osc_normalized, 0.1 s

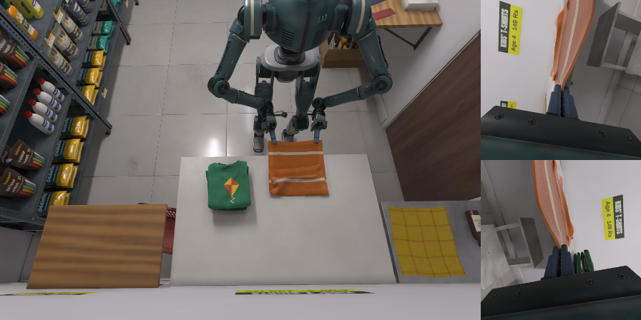R 433 -100 13, 97 17 -15, 14 3 99, 3. L 434 112 16, 97 -17 -15, -15 3 -99, 3. Base. Camera 1036 -258 1182, -40 -1 -92, 1 100 -2

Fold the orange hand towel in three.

[-0.053, -0.003, 0.019, -0.018, 0.067, 0.002, 0.93, -0.060, -0.002, 0.018, 0.022, 0.065, 0.000, 0.92, 0.000, 0.000, 0.000]
